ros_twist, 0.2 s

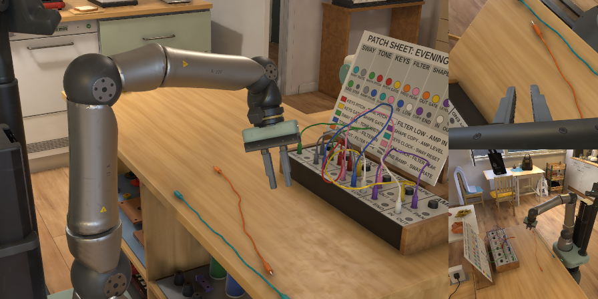R 414 -58 133, 0 -40 -92, -74 61 -27, 21. Base. Camera -234 -982 677, 45 80 -39, 87 -49 0

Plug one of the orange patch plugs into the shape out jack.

twist: {linear: {x: -0.108, y: -0.023, z: -0.080}, angular: {x: -0.67, y: 0.83, z: 0.62}}
gripper: {position: 0.021}
cmd_vel: {linear: {x: 0.000, y: 0.000}, angular: {z: 0.00}}
